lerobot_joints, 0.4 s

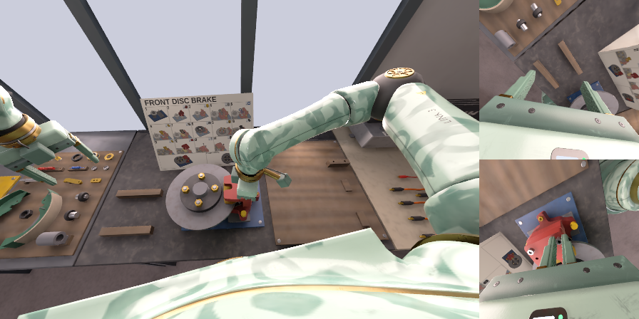R joints 89 28 -106 125 103 -92 -122, 312 -81 143, -1 1 -100, -93 36 1, 12. L joints 89 69 -83 107 126 -113 107, 429 368 246, 0 0 -100, 53 -85 0, 89. Torso joints 402. Base. Head -12 54. Camera 116 -15 601, 57 -12 -81, -21 -98 0
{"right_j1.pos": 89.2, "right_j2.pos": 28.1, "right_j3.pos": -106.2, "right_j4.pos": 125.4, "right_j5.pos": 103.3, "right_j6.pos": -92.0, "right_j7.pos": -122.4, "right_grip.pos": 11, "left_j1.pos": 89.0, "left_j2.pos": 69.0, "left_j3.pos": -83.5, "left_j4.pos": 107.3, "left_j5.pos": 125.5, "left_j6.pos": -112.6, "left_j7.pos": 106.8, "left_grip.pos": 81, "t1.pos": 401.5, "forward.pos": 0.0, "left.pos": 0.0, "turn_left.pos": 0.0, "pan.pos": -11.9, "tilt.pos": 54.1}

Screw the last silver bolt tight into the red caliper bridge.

{"right_j1.pos": 92.2, "right_j2.pos": 27.1, "right_j3.pos": -109.3, "right_j4.pos": 125.2, "right_j5.pos": 102.9, "right_j6.pos": -88.4, "right_j7.pos": -69.3, "right_grip.pos": 0, "left_j1.pos": 88.9, "left_j2.pos": 68.9, "left_j3.pos": -83.5, "left_j4.pos": 107.2, "left_j5.pos": 125.5, "left_j6.pos": -112.6, "left_j7.pos": 106.7, "left_grip.pos": 81, "t1.pos": 401.7, "forward.pos": 0.1, "left.pos": 0.0, "turn_left.pos": 0.0, "pan.pos": -11.9, "tilt.pos": 54.1}
